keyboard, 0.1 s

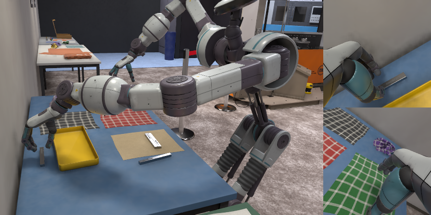R -243 444 1811, 0 100 0, -93 0 -37, 119, tips 21 -14 152, 30 130 154, 6 130 155. L -466 526 1005, -5 100 -1, 92 5 38, 30, tips 22 -32 153, 30 -83 155, 6 -83 155. Base. Camera 1433, 1 33 94, 100 -4 0

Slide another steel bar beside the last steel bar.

L> f3
